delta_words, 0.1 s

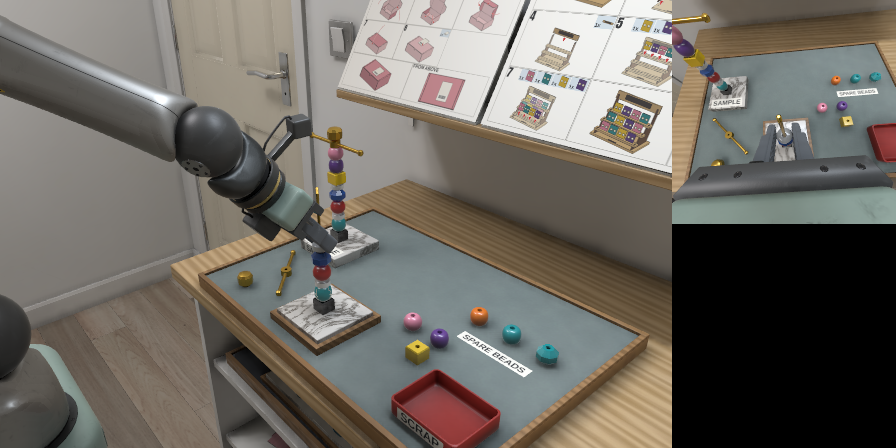R -37 371 706, 50 77 40, 62 0 -79, 22. Camera 525, -2 44 90, 100 4 0

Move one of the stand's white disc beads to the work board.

R up 35 near 1 tipaway 0 close 20
